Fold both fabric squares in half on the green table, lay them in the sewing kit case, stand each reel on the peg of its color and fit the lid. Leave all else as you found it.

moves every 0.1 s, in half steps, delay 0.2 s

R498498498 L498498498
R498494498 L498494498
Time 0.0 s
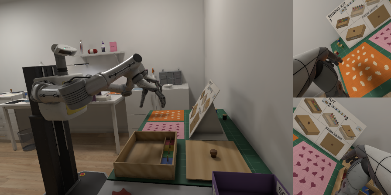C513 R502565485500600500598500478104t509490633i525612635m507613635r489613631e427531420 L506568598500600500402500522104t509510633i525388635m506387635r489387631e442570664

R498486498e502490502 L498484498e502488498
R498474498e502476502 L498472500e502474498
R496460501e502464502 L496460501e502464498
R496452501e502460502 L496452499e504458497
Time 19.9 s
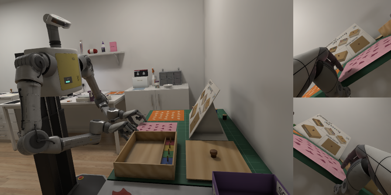C513 R473611489570571487569429486029t513518634i516580635m507547580r489543572e367584430 L483611542570571487430571513030t513482634i516420636m507453580r489456572e390585629

R494484501i500496500 L496484501
R496484501t501504500i500496500 L496484501t501496500i500505500
R496484501t501504500i500496500 L496484501t501496500
R496486501i500496500 L496486501t501496500i500505500
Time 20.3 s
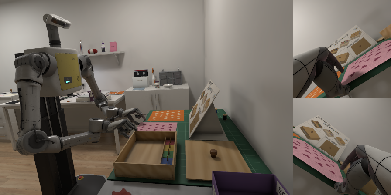C513 R472607489570571487569429486022t514523634i517575635m507547580r489543572e366584429 L482607542569571487430571513022t514477634i516425636m507453580r489456572e389585629

R498490500t501504500i500496500 L498490500t501496500i500506500
R500494500i500496500 L500494500t501496500i500507500
R502498500500500502500t501504500i500496500 L502496500502500502500t501496500i501507499
R502498500501500504500t501504500i500495500 L502498500502500504500t501496500i501507499
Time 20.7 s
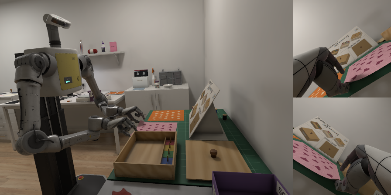C513 R472605489570571487569429486015t515528634i517570635m507547580r489543572e366584429 L482605542570571487430571513014t515472634i517431636m507453580r489456572e389585629

R502498500501500504500i500495500 L500500500501500504500t501496500i501506500
R500500500501500504500t500503500i500495500 L500500500501500504500t501496500
R500500500501500504500t500503500i500495500 L500498500501500504500t501496500i500504500
R500498500501500504500t501504500i501495500 L500498500501500504500t501496500i500505500
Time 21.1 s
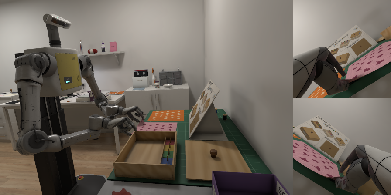C513 R473605489568572487571431486008t515532634i517565636m507547580r489543572e367584429 L483605542568573487429569513005t516468634i518439636m507453580r489456572e390585629

R500496500501500504500t501504500i501495500 L498498500501500504500t501496500i501505499
R498496500501500504500t501504500i501495500 L498496498501500506500t501496500i501505499
R498494500501500506500t500504500i500495499 L498494498t501496500i501504499
R498492500501500506500t500503500i500495499e509498495 L498492500501500506500t501496500
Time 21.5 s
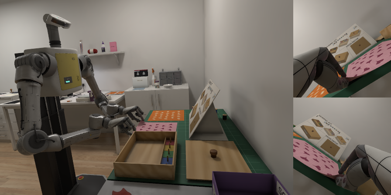C513 R473605489565575488573433486000t516536634i518559636m507547580r489543572e367584430 L483605542565575488426566514000t516463634i518445635m507453580r489456572e390585629

R496476501503500510500t501504500i501496499e511496495 L496476502503500510500t501495500
R494460499504500516500e512498498 L494460503504500516500t501494500
R492452501502500518500t501505500i501497499e516498502 L492452501504500518500t501494500i500503499
R492458503502500516500t501505500e521498503 L492458501504500518500t501495498i500502499
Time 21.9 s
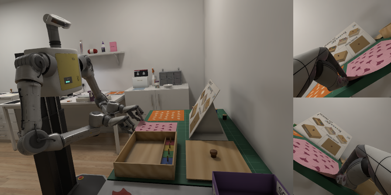C513 R472602489560579489577439485000t517539634i518555635m507547580r489543572e369583429 L482602542560579489422561515000t517460635i519446635m507453581r489456572e392585629

R494474503501500510500t501506500 L494474501t502480492i503519492m500500498r500500498
R496490501t501507500i500496499 L498490500501500504500t504466483i506533482m500500496r500500497
Rt501512496i501491497m500500499r500500499 Lt506459478i509540475r500500497
Rt503527488i504475488m500500497r500500497 L498498500t505459478i508539475m500500497r500500497
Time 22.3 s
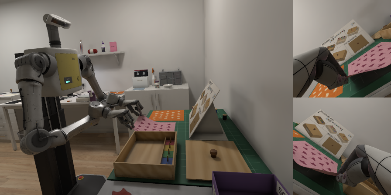C513 R471595489552585490583447484000t517541636i519555636m507547580r489543572e371583429 L481595542552585490417553516000t517458635i518446635m507453579r489456570e395585628

Rt506540478i508462477m500500496 Lt505460478m500500497r500500497
Rt506543477i508460475r500500497 L498498500t505460478i508537476m500500497r500500497
Rt506542477m500500497r500500497 Lt505460478m500500497r500500497
Rt506542477m500500497r500500497 Lt505460478m500500497r500499497
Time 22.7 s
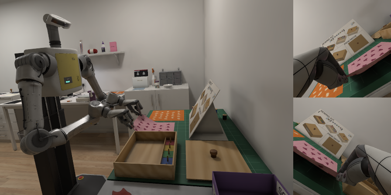C513 R471595489552585490583447484000t517543635i519553635m507547577r489543569e371583429 L481595542552585490417553516000t517457634i519447635m507453575r489456566e395585628

R488498502500500502500t506541477m500500497r500500497 L488498502500500502500t505460478m500500497r500499497
R469496506501500506500t506541477m500500497r500501497 L467496506501500504500t505460478m500500497r500499497
R453494510501500508500t506541477m500500497r500501497 L449496508501500508500t505460478m500500497e477500511
R443494511501500510500t506541477m500500497r500501497 L441494511503500508500t505460478m500499498r500499498e475500511
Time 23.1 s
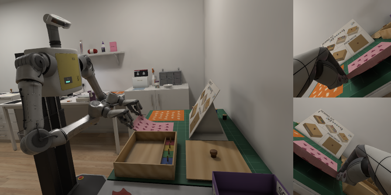C513 R469595489551585490584448484000t517544635i519553635m507547573r489544565e369584429 L479595542551585490416552516000t517457634i519447635m507453571r489455563e393585629

R441494511503500510500t506541477m500500497r500501497 L439496514503500510500t505460478m500499498e471500510
R443494511503500510500t506541477m500501497 L439496512503500510500t505460478m500499499r499499499e467500508
R443496511501500510500t506541477r500501499 L441496511501500510500t505460478e467500506
R441496511502502512500t506541477r500501499 L439496510502500512500t505460478r500499500e466500504
